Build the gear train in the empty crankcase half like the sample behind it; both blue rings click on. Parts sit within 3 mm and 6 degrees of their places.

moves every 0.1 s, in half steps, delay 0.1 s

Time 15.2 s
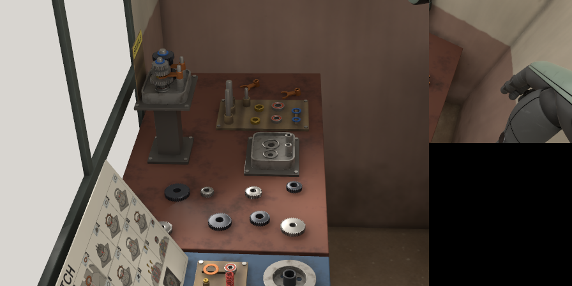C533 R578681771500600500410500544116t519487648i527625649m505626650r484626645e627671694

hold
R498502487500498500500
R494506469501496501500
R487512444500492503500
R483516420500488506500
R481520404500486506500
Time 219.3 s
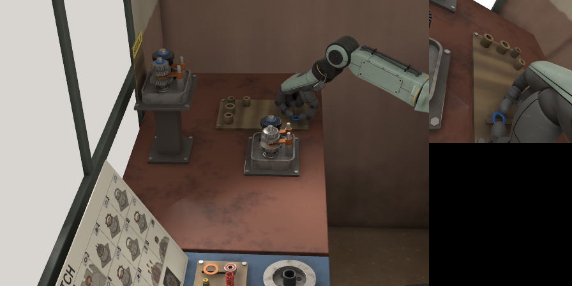C533 R544760684500600501419500559008t522536629i524572631m508552578r487550570e639714618

R473440441
R469438431m500501499r500501499
R466438429
R466440429
R464446424
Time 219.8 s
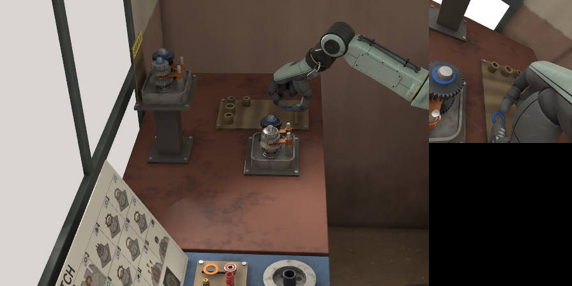C533 R537745669500600501419499559008t522536629i524572631m508554576r487551567e639714619

R461454419
R460466418
R463478420
R467488433
R478494451
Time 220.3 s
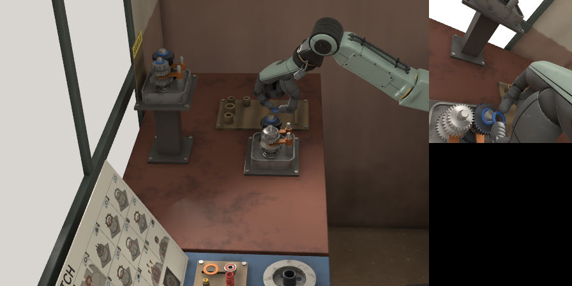C533 R527734648500600501419499559008t522536629i524572631m508554576r487551567e631714621

R488498472497500500500
R496500490
hold
hold
R498514493t501508496i502492496m500500501r500500501
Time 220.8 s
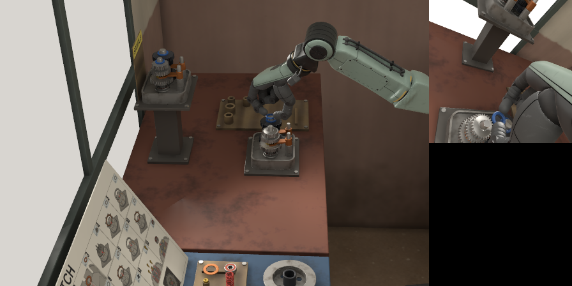C533 R524733640500600500419500559008t522536629i524572631m508554576r487551567e628713621

R498528484499498501500t502515493i503486493m500499502r500500502
R500530489t502519491i503482490
R501528496t502520490i503482489
R501528499t502521489i503480488r500500499
R500526500t503522489i504480488m500501499
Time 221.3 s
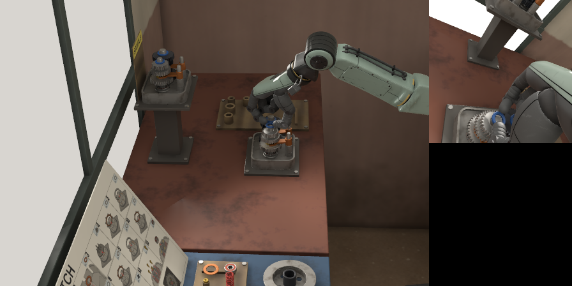C533 R524739638500600500419500558008t522536629i524572631m508553577r487551569e631714621

R500524500i502479488
R501530499t505523489
R501530501500500497500
R501530501
hold
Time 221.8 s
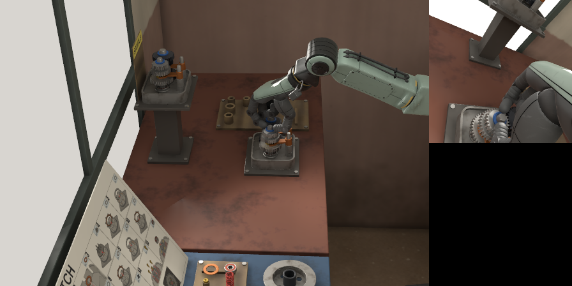C533 R523742638498600500418499558008t520536629i524573631m508554576r487551568e632713621

R503530500
R503528500
R503518500
R503506500
R501498501
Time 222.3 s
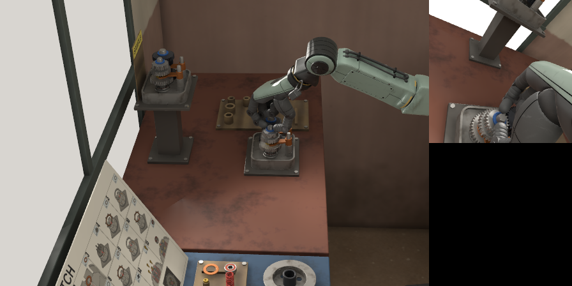C533 R523741638499600499418500558008t520536629i524572631m508554576r487551568e632714621

R501492501
R503492500
Rt504520489i504482489m500500499r500501499
R500496500t503515492i503486492m500500497r500501498
Rt502513493i502488493m500500498
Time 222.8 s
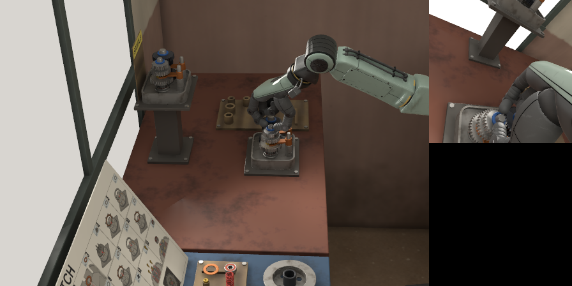C533 R524740638500600500419500558008t521536630i524572632m508554575r487552567e631714621

Rt501512494i502489494
Rm500500501
R500502500r500500501
R497506500
R497506500
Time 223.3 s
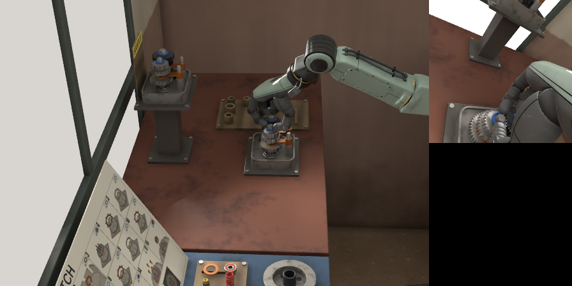C533 R524741638500600500419500558008t521536630i524572632m508554575r487552567e631714621

Rt501509496i502492496
Rt500503499i500497499
Rt500499500i500501500
hold
Rt500499500i500502500
Rt500498500
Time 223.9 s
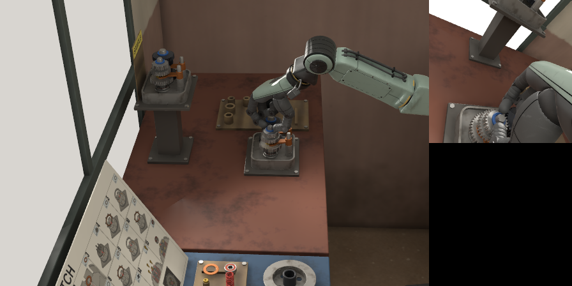C533 R523741638500600500419500558009t521535630i524573632m508554575r487552567e631714621

Rt500496500i499503500
Ri499504500m500499502r500499502
Rt501500499i500503499m500499507r500498506
Rt501503499r500499506
Rm500500507r500499507
Rm500500507r500499506
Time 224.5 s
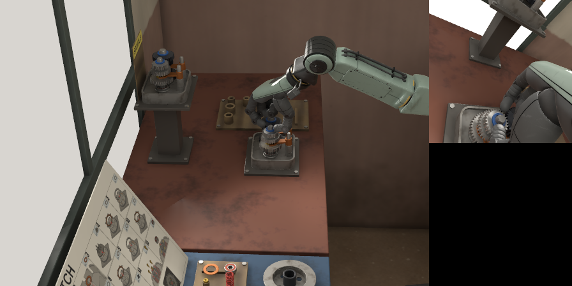C533 R523741638500600500419500558012t522534629i524577631m508553582r487551573e631714621

Rm500499506r500498505
hold
hold
R500480500t500496500i499504500m500500501
R501458501t501492501i499507500
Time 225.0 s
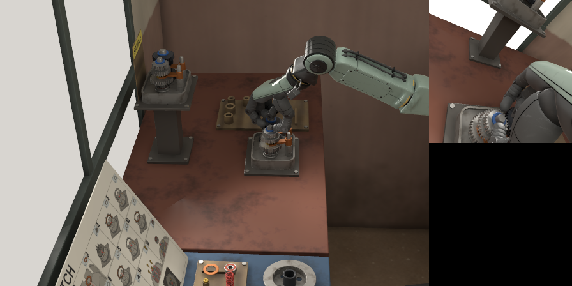C533 R523741638500600500419500558011t522535629i524578631m508552588r487548579e631714621

R508440500t500490501i498510500
R521432498t499490502i498510502r500500501
R540432496t497490508i497510508
R552438494t496490513i498510513
R548450496t499491514i499508513
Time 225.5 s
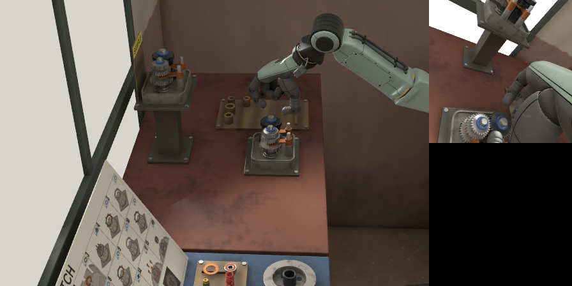C533 R529724638499600500419499558034t520520635i520594637m508552589r487548580e630714621

R535466498i500504508
R518484498t501498504i500502504
hold
hold
Rt500499500
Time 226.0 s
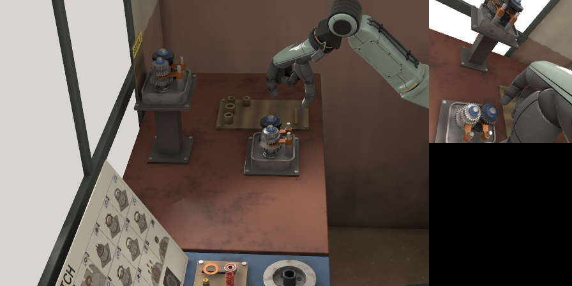C533 R536718637499600500419500558045t520513647i520601648m508552589r487548580e631714621

hold
hold
hold
hold
hold
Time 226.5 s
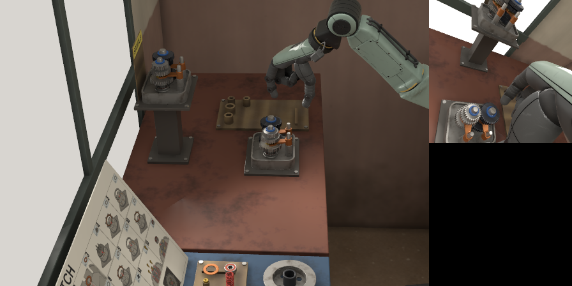C533 R536718637500600500419500558046t520512647i520601649m508552589r487548580e631714621

hold
hold
hold
hold
hold
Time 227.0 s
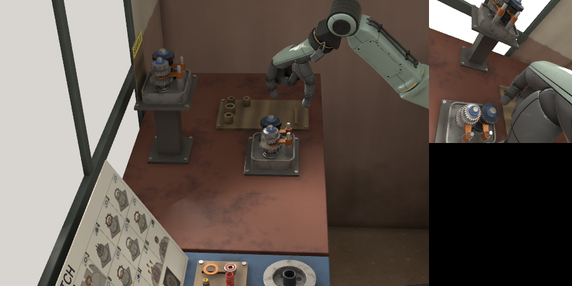C533 R536718637500600500419500558046t520512647i520601649m508552589r487548580e631714621

done
